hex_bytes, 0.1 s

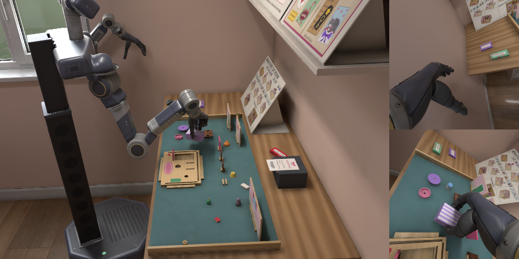R -32 809 1401, -4 100 -4, 34 6 94, 46, tips 15 14 124, 24 75 125, 7 75 125, -10 42 56, -22 42 51. L -370 607 1963, 0 100 0, -91 0 -43, 96, tips 15 12 123, 21 -106 124, 4 -106 125, -13 -107 122, -28 -104 102. Base. Camera 1697, -2 49 87, 100 4 0

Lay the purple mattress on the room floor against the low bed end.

82772B8118127FE749AC0800800800800800800800800800800800800800800800800800800800800800000800800800800800800800800800800800800800800800800800800
